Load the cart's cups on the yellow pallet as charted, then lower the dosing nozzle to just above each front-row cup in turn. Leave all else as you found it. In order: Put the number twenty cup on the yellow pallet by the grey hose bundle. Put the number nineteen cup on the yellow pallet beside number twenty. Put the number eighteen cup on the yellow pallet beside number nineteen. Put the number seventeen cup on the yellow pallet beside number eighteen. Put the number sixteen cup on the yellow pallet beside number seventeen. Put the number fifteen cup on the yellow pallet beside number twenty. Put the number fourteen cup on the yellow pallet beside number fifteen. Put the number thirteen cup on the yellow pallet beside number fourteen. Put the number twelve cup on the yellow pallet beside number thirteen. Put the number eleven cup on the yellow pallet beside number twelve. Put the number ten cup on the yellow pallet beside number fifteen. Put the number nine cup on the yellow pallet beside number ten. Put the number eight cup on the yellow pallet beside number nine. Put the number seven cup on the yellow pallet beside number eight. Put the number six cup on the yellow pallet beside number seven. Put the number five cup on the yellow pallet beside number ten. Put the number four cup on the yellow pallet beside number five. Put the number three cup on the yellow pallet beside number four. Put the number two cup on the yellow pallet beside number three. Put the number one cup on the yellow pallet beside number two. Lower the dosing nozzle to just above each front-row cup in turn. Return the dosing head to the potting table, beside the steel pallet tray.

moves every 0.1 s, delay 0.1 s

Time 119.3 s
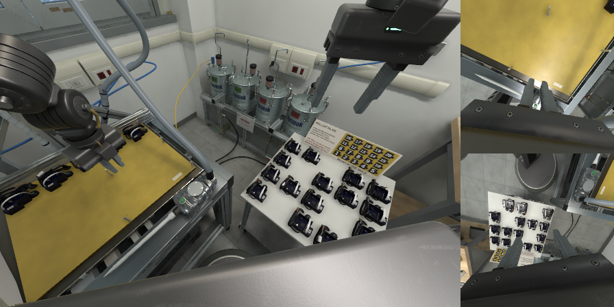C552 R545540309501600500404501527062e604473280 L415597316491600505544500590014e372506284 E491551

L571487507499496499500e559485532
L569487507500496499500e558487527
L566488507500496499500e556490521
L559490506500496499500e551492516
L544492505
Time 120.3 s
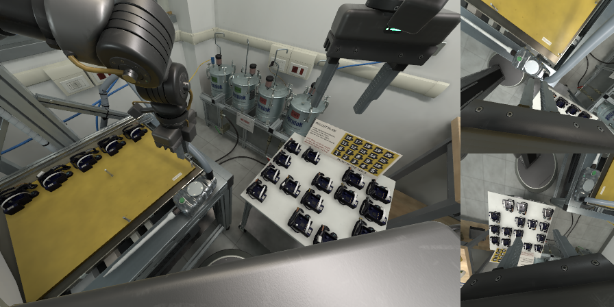C552 R545540309500600500404500527062e604473280 L463589321492600503535500594014e413497302 E490551

hold
B500500496
B500500488
B500500475
L501500500 B500500463
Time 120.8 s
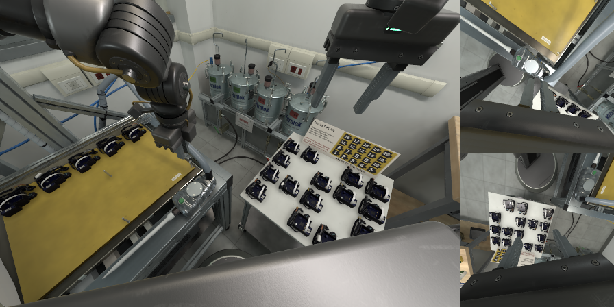C552 R545540309500600500404501527062e604473280 L463589321492600503535500594014e413497302 E491551

R502500499 B500500452
R503500499 B500500443
B500500436
B500500430
L501500500500501500500 B500500427
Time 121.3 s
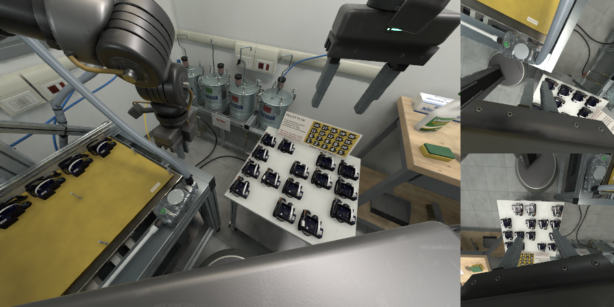C552 R545540309500600500404500528062e604473280 L463589321492600503535500594014e413497302 E491551

B500500423
B500500425
B500500426
B500500431
L499499499 B500500438
